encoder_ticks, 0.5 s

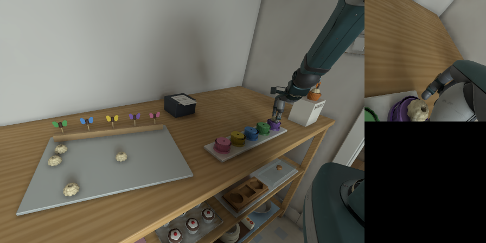R joints 79 39 106 -2 0, 190 -576 883, 0 0 -100, 19 -98 0, 27, tips 15 17 125, 15 76 126, 7 43 71. Torso joints 636. Base. Camera 268 265 1213, 36 -81 -47, -90 -44 7
2944,2492,3255,2022,2050,27,15,17,125,15,76,126,7,43,71,636,0,0,2048

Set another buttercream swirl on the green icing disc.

2906,2424,3318,2027,2048,27,15,18,125,15,76,126,7,44,74,636,0,0,2048
